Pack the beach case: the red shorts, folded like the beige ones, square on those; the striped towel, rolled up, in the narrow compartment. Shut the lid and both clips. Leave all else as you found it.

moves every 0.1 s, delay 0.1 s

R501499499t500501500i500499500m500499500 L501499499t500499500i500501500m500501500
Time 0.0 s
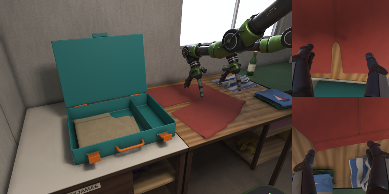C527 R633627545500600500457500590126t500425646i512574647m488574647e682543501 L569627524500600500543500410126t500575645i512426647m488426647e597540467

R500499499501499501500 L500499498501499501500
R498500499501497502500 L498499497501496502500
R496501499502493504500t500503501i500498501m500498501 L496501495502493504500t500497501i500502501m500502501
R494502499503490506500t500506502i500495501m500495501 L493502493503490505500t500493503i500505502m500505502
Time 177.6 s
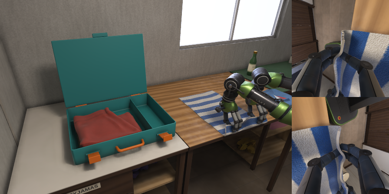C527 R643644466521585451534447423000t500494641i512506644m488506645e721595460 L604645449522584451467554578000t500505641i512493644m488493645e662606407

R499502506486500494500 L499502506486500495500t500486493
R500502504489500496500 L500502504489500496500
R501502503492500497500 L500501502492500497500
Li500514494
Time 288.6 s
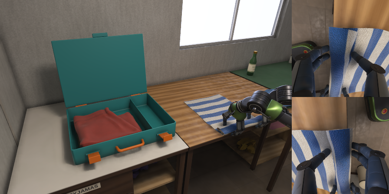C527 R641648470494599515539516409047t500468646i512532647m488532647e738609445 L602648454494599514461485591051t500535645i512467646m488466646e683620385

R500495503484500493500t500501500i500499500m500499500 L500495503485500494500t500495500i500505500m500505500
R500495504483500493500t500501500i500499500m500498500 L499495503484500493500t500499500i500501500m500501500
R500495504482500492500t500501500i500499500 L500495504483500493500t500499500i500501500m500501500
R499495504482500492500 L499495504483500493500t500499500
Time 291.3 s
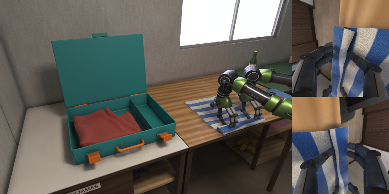C527 R640644474522583449533444424032t500475645i512525647m488524646e716589465 L601643458521585452466552578036t500527645i512474646m488474647e658601413

R502498499502500501500t500496500i500503500m500504500 L502498498502500501500t500503500i500496500m500497500
R502498498502500501500i500503500 L502498498
R502498498502500501500t500497500i500503500m500504500 L502498499502500501500t500504500i500496500m500496500
R502498498502500501500 L502498499
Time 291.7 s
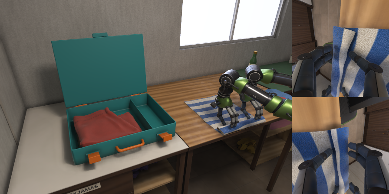C527 R640643473521584451533446423040t500471645i512528647m488528646e717590464 L601643457520586454466550579042t500530645i512470647m488471647e659602412

R502498498503500501500t500496500i500504500m500504500 L502498499501500501500t500503500i500497500m500496500
Rt500497500i500503500 L502499498501500501500
R502499498504500502500t500496500i500504500m500503500 L502499498503500501500t500503500i500497500m500497500
R503499497505500503500 L502499497505500502500
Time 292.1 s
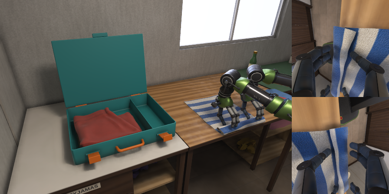C527 R640643473521586453534449421047t500467645i512531647m488531646e718591463 L601643457519587455465549580049t500533645i512467647m488467647e660603411

R503500496507500504500t500497500i500503500m500503500 L503499496507500503500t500504500i500496500m500496500
R503500496508500504500 L503500495508500504500m500497500
R503500496509500504500t500497500i500504500m500504500 L503500496509500504500t500504500i500496500m500496500
R503501495509500504500i500503500 L503501496508500504500
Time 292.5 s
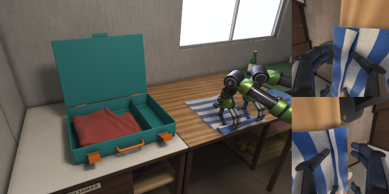C527 R640643472517590461536457417053t500464645i512534647m488534646e721595460 L601643456516591463464541584056t500537645i512464647m488464647e662606407

R503501495509500504500t500496500i500504500m500504500 L503501495508500503500t500503500i500497500m500497500
R503501495509500504500 L503501495508500504500
R503501496509500504500t500496500i500503500m500504500 L503501495509500504500t500503500i500496500m500496500
R503502496509500504500 L503501496509500504500
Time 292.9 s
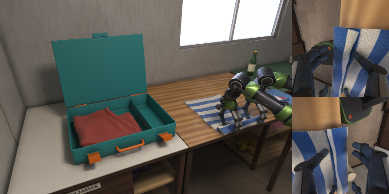C527 R641644471512595471538469413060t500461645i512538647m488538646e725599456 L602644454512595472462530588062t500540645i512461647m488461647e666610403

R504503496511500504500t500497500i500503500m500503500 L503502496510500504500t500503500i500496500m500496500
R504504495514500506500 L503504496513500505500i500498500m500498500
R503505495517500507500t500498500i500503500m500503500 L503505495516500507500t500503500i500498500m500498500
R504507494518500508500 L504507494518500508500
